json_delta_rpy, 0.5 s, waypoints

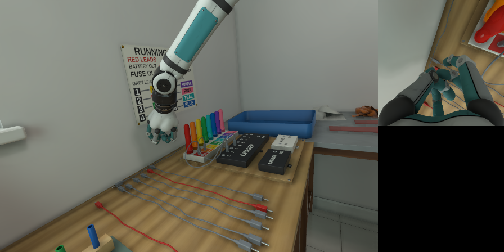R 788 43 111, 44 -20 -87, -69 55 -47, 18, tips 0 29 99, 19 -6 146, 6 -9 116, -6 -10 115, -20 -7 146. Base. Camera 308 489 319, 59 -77 -24, -80 -58 -13

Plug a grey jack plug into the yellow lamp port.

{"arm": {"position": {"x": 40.7, "y": 27.8, "z": -74.5}, "rotation": {"roll": -8.5, "pitch": -2.1, "yaw": 24.2}, "grip": 0.12, "thumb": {"thumb_x": 0.0, "thumb_y": -1.0, "thumb_z": 1.3}, "index": {"index_x": 0.2, "index_y": 0.4, "index_z": -0.1}, "middle": {"middle_x": -11.0, "middle_y": -1.9, "middle_z": -10.0}, "ring": {"ring_x": 11.1, "ring_y": -0.8, "ring_z": -10.1}, "little": {"little_x": -0.4, "little_y": 0.4, "little_z": -0.5}}, "base": {"forward": -0.1, "left": 0.3, "turn_left": 0.0}}
